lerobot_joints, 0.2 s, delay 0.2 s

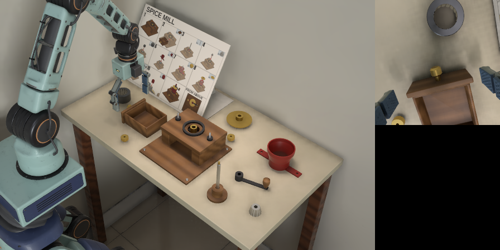R joints -9 28 7 113 -5 40 108, 461 110 69, 0 0 -100, 100 1 0, 128. Torso joints 318. Base. Camera -463 -1060 1240, 54 52 -66, 70 -72 0
{"j1.pos": -8.6, "j2.pos": 27.6, "j3.pos": 6.9, "j4.pos": 112.9, "j5.pos": -5.0, "j6.pos": 40.0, "j7.pos": 108.1, "grip.pos": 93, "t1.pos": 318.0, "forward.pos": 0.0, "left.pos": 0.0, "turn_left.pos": 0.0}

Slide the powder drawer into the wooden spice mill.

{"j1.pos": -9.5, "j2.pos": 32.7, "j3.pos": 5.8, "j4.pos": 113.7, "j5.pos": -5.6, "j6.pos": 34.0, "j7.pos": 108.5, "grip.pos": 93, "t1.pos": 318.0, "forward.pos": 0.0, "left.pos": 0.0, "turn_left.pos": 0.0}
